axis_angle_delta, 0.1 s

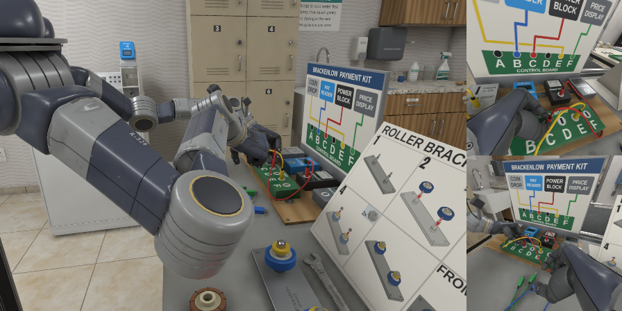R 514 -55 139, 11 56 -82, 98 -19 0, 15, tips 15 26 124, 15 68 125, 7 44 74, -10 40 66, -21 39 60. L 684 60 68, -22 -66 -72, -96 27 5, 0, tips 15 -35 125, 16 -55 126, 7 -45 63, -10 -43 56, -22 -41 51. Base. Camera 145 -697 426, 43 83 -35, 89 -46 0

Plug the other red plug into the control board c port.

right position: 0.1 0.0 0.0; thumb: 0.0 -0.1 0.0; index: 0.0 0.0 0.0; middle: 0.0 0.0 0.0; ring: 0.0 0.0 0.0; little: 0.0 -0.1 0.0
left position: -0.2 0.0 -0.6; rotation: 0.00 -1.00 -0.04 0.8; thumb: 0.2 -2.6 -1.1; index: 0.4 2.5 -1.1; middle: 0.0 0.0 0.0; ring: 0.0 0.0 0.0; little: 0.0 0.0 0.1
base: 0.0 0.0 0.0
